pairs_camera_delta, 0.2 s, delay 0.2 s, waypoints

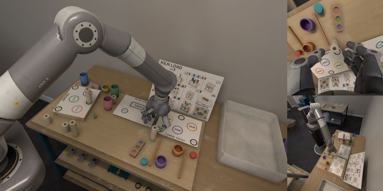R 62 141 938, -8 73 67, -68 -53 50, 65, tips 0 -45 176, 30 43 178, 0 43 178, -30 43 178. Base. Camera 1711, 8 -74 -67

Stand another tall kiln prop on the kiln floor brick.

position x=-2 y=+22 z=+20 rotation rx=+0.0 ry=+0.1 rz=-0.1 grip=-24 thumb thumb_x=+0 thumb_y=+13 thumb_z=+0 index index_x=+0 index_y=-13 index_z=+0 middle middle_x=+0 middle_y=-13 middle_z=+0 ring ring_x=+0 ring_y=-13 ring_z=+0
